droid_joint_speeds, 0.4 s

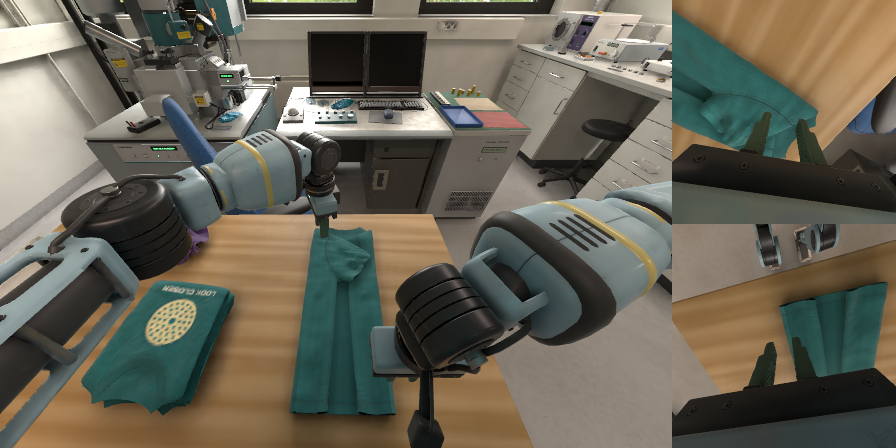R joints 123 30 -105 140 -96 79 -71, 295 -101 92, 0 0 -100, 1 100 0, 23. L joints 111 3 -90 51 86 -86 -24, 625 37 78, 0 0 -100, 95 32 0, 35. Torso joints 408. Base. Head 0 45. Camera 194 0 516, 71 0 -70, 0 -100 0

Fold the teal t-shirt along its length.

[0.00, 0.00, 0.00, 0.00, 0.00, 0.00, 0.00, 0.79, -0.03, 0.00, 0.01, -0.14, -0.01, 0.02, -0.60, 0.65, 0.000, 0.000, 0.000, 0.000, 0.00, 0.00]
